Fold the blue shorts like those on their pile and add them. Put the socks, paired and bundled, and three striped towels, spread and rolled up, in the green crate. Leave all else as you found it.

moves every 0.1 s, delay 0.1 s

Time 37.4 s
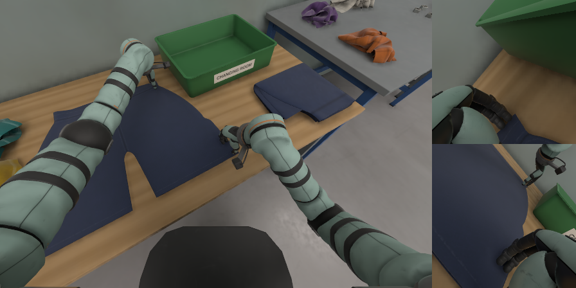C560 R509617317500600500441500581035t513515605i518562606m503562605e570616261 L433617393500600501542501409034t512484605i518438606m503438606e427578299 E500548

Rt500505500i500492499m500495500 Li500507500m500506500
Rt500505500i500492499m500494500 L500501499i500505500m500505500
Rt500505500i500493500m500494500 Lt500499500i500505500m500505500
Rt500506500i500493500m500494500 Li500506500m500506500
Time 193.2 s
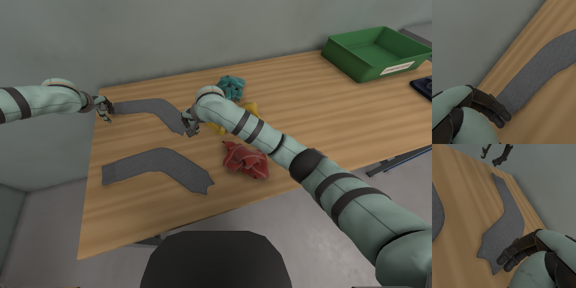C557 R477618345500600500432500573035t513516604i518562605m504563605e556592295 L396617361500600500517500401034t513484605i518438605m504437605e377540275 E500548

R492501509e493486509 L492500518
R489502513e488486508 L490502524
R487505515500500501500e483489505 L489505527
R486508515 L488508527
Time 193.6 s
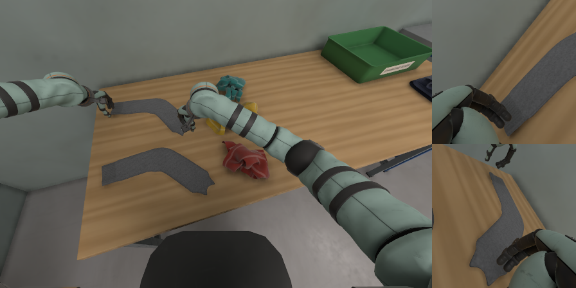C557 R472619350500600500432501573035t513516604i518562605m504563605e553587298 L392619371500600500517500401034t513484605i518438605m504437605e381543280 E500548

R486511514 L490513524500499501500
R487516512 L491517521
R491517509 L494517515
R495514505 L498514507
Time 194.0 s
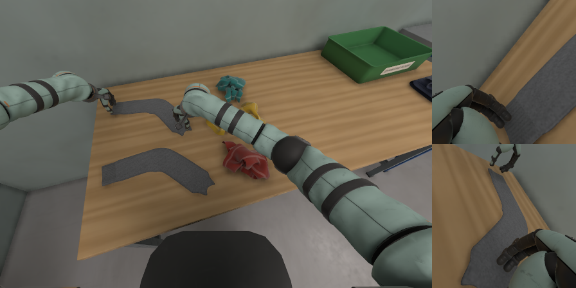C557 R466625357500600499432501573035t513516604i518562605m504563605e544584298 L388626381500600499517499402034t513484605i518438605m504437605e389552289 E500548

R498508501 L500507502
L500502499501500500500
L501499498
hold
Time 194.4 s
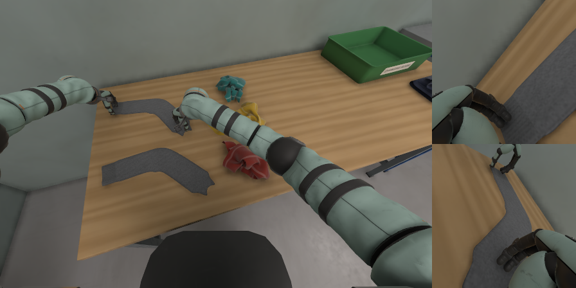C557 R465629358500600500432500573035t513516604i518562605m504563605e541584297 L387629383500600499517499402034t513484605i518438605m504437605e392557291 E500548

hold
hold
hold
L502497499
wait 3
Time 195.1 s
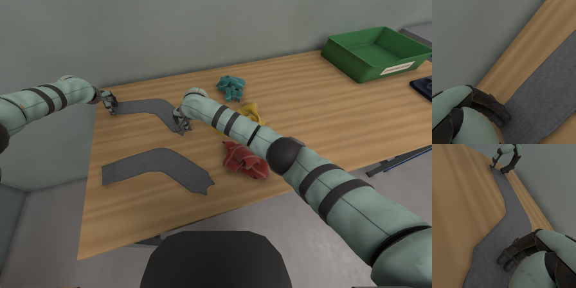C557 R465629358500600500432500573035t513516604i518562605m504563605e541584297 L387629383500600500517500402034t513484605i518438605m504437605e392557291 E500548

R502501498 L502500498
R502503498501500501500 L503503497502500501500
R502503498502500502500 L503504496503500501500
R502503497502501502500 L503503496
R502502497 L503500497502500500500
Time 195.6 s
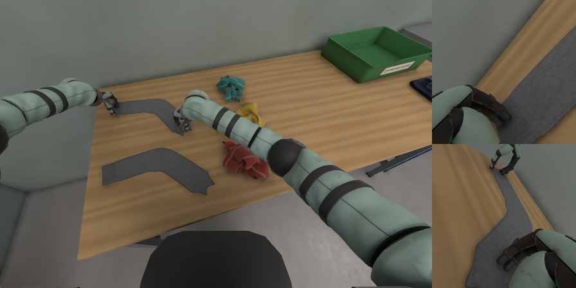C557 R465630358498600501432498573035t513516604i518562605m504563605e542586297 L387631383499600502517502402034t513484605i518438605m504437605e392557291 E500548

hold
R501499499
R501500499 L501499498
L501500498
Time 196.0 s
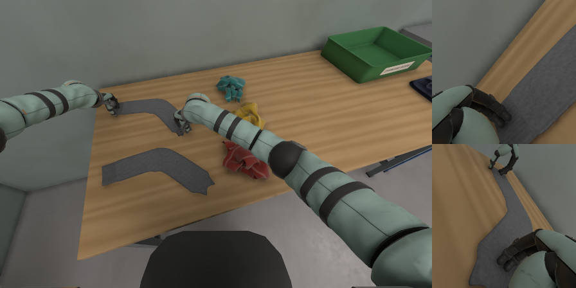C557 R465631357498600502433497574035t513516604i518562605m504563605e542587296 L388631383499600504517504402034t513484605i518438605m504437605e391557291 E500548

R501500499
Rm500499500
hold
Rm500499501 Lt500501500
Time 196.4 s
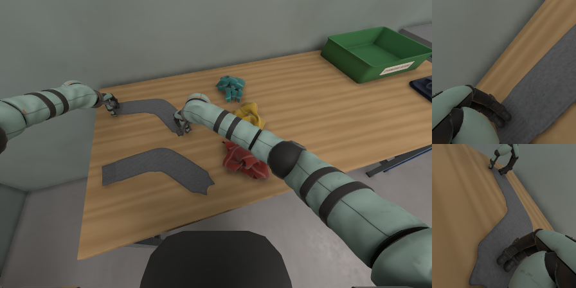C557 R465632358498600502433497574035t513516604i518562605m504563605e542587296 L388631383500600504517504402034t513484604i518438605m504437605e391557291 E500548

Ri500500501
Rt500501501 Lt500499500m500501500
Rt500505500i500496500m500495500 L501500499t500495500i500504500m500505500
Ri500494500m500494500
Rt500506500i500493500 Li500504500
Rt500505500i500494500m500494500 Lt500495500i500504500m500505500
Rt500505500i500494500m500495500 Li500504500
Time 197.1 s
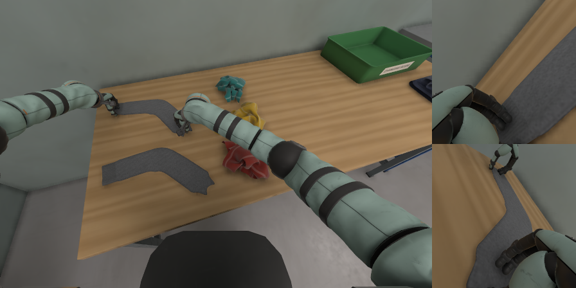C557 R465631358497600502433497574026t513519605i518558606m504558605e542587297 L387631383500600504517504402027t513481604i518441605m504441605e391558291 E500548

R501501499t500505500i500493500m500495500 Lt500495500i500504500m500504500
Rt500505500i500494500m500495500 Lt500495500i500504500m500505500
Rt500505500i500493500m500495500 Lt500495500i500504500
Rt500505500i500493500m500495500 L501501499t500494500i500504500m500505500
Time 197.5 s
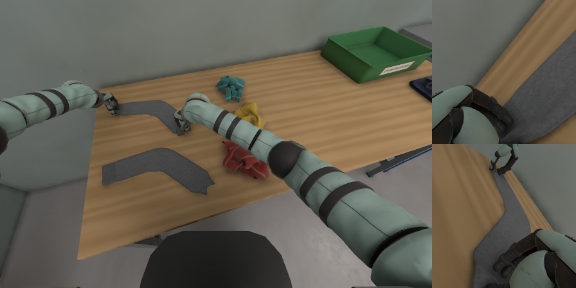C557 R465631358497600502433496574015t513525605i518551606m504553605e542587297 L387631383500600504517504402020t513478605i518445605m504446605e391558291 E500548

Rt500506500i500492500m500494500 Lt500493499i500505500m500505500
Rt500506500i500492499m500494500 Lt500493499i500505500m500505500
Rt500506500i500492498m500494500 L501500499t500493499i500505500m500505500
Rt500506500m500494500 Lt500495500i500505500m500505500
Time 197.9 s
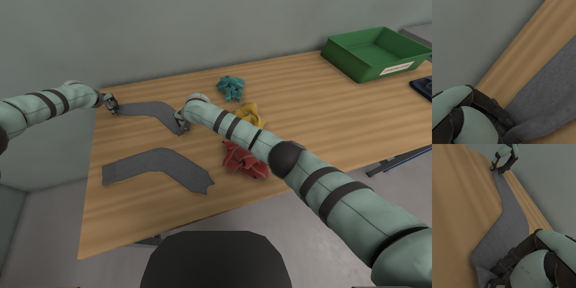C557 R465631358497600502433496574003t513530605i518544606m504546606e542587297 L387631383500600504517504402010t513473605i518451605m504452605e391558291 E500548

Rt500508499m500495499 Lt500496500i500505500m500505500
Rt500504499i500498499m500494500 L501501498t500495500i500505500m500505500
Rt500512496i499493497m500497498 Lt500494500i500506499m500505500
Rt501520493i498488495m500495497 Lt500492499i500507498m500502499
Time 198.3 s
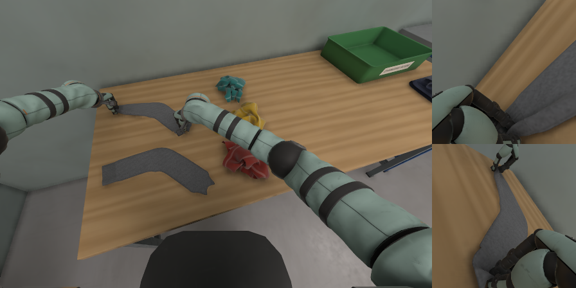C557 R465631358497600502433497574000t513531606i518542605m504542606e542587297 L387631383500600504517504402003t513471605i518455606m504456606e391558291 E500548

Rt503528488i497484492m500493495 L502501498t500490497m500503498
Rt503528488i497484492 Lt501481493i498512495m500507497
L501501499t502474489i497517493m501510496
R501500500m502494497 Lt503473488i498518492
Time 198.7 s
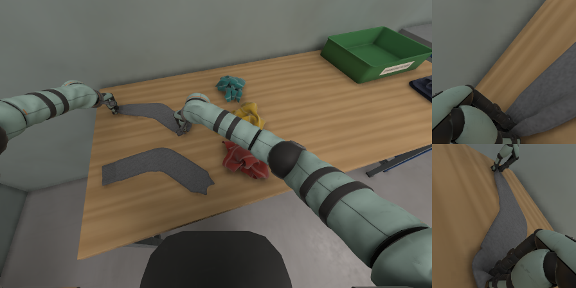C557 R465631358498600502433497574000t512532606i519541605m502540604e542587297 L388631383499600504517504402001t513470606i518456606m503457606e391558291 E500548

R501501500 Lm501509495
hold
L501502498
hold
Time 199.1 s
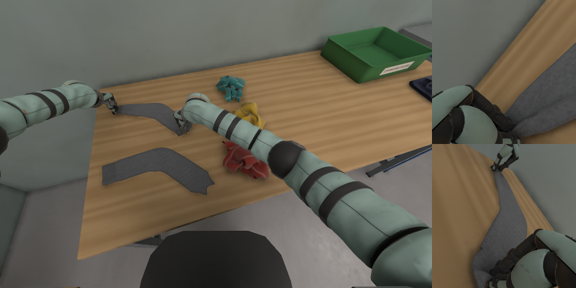C557 R465631358498600502433497574000t512532606i518541605m502540605e542587297 L387631383499600504517504402000t513470606i518458605m503459605e391558291 E500548

hold
Lm502508496
hold
hold
hold
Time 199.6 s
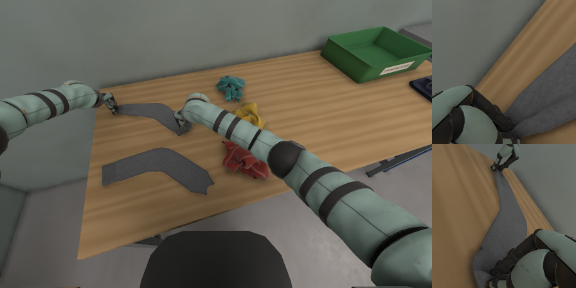C557 R465631358498600502433497574000t512532606i518541605m502540605e541586297 L387631383500600504517504402000t513470606i518458606m504459606e391558291 E500548

hold
R501502500
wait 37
R502495497501499500500 L502495496
R503487494 L504488492499501500500
R504478489 L505478487
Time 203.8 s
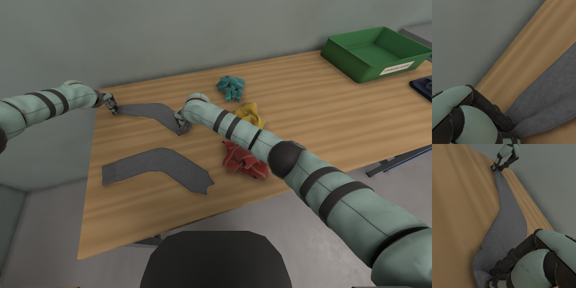C557 R465631357498600502432497573000t512532606i518541605m502540605e542587297 L388631382499600504517504402000t513470606i518458605m505458606e391557290 E500548

R505474484 L506473480
R508478479501498500500 L508477474500499500500
R509485476501497500500 L509485470500497500500
R509491476500497501500 L509490468500496500500
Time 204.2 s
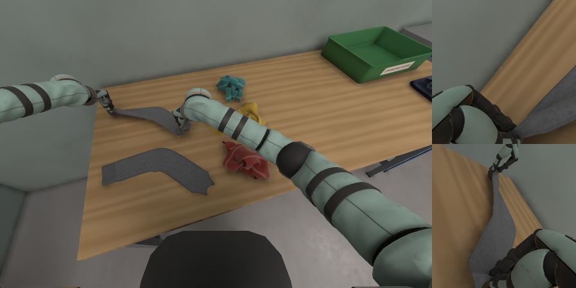C557 R467622351497600504431495572000t512533605i518541605m502540605e549588296 L390622375499600504517504402000t513470606i518458605m505458606e383547283 E500548

R509493477500496501500e518503500 L508492468500497500500
R509494476500496500500e518501501 L508493468500497500500
R510494476499497500500 L509494467500497500500
R510495475499497500500 L508495467500497500500
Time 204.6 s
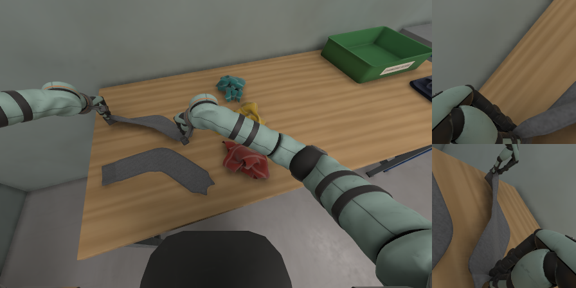C557 R471619341496600505428494569000t512533605i518541605m502540605e557591295 L393618361498600505522505403000t513470606i518458605m505458606e376542274 E500548

R510496475500497500500 L508495467500497500500
R509497476500497501500 L508496467500497500500
R509497476500497501500 L508497467500497500500
R509498476500497500500 L508498467500497500500
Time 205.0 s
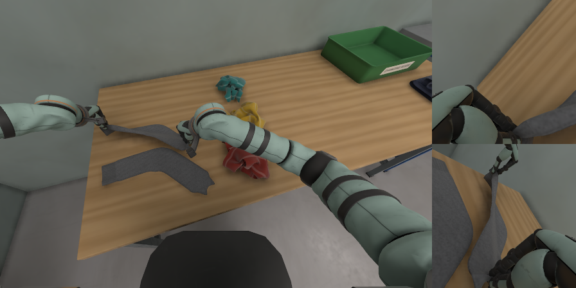C557 R475617331495600505425493566000t512533605i518541605m502540605e563594293 L396617347498600506527506404000t513470606i518458605m505458606e372538265 E500548

R509499476500497500500 L507499468500497500500
R508502476500496500500 L507501467500497500500
R508504477500496500500 L507503467500496500500
R508506477500497501500 L507506468500496500500
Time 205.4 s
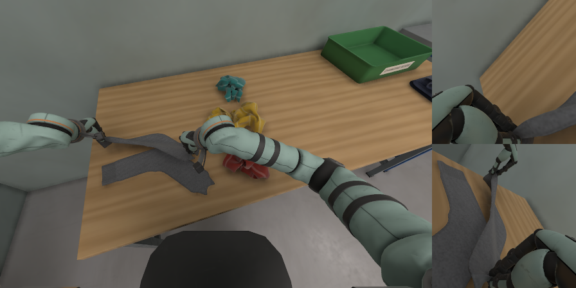C557 R478617320495600506422492562000t512533605i518541605m502540605e568597290 L399617333497600507531507405000t513470606i518458605m505458606e369536257 E500548

R508508478500497501500 L506509469500497500500
R508511479500496500500 L507511470500497501500
R507512479500496500500 L507512471500497501500
R507514479500497500500 L507514472500497500500e499503500
